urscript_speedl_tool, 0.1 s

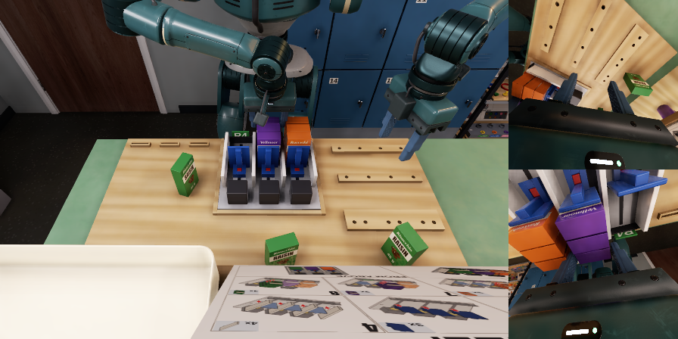R 29 483 566, 0 96 28, -100 0 1, 62. L 272 410 414, -5 100 -1, 31 1 -95, 57. Base. Camera 1447, -1 76 65, 100 1 0

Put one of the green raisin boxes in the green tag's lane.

speedl(in_tool([-0.025, 0.001, -0.091, 0.00, 0.00, 0.00]), a=5) # right
rq_move(93) # right
speedl(in_tool([-0.070, 0.273, 0.048, -0.01, -0.27, -0.11]), a=5) # left
rq_move(99) # left
set_base([0.000, 0.000, 0.00])
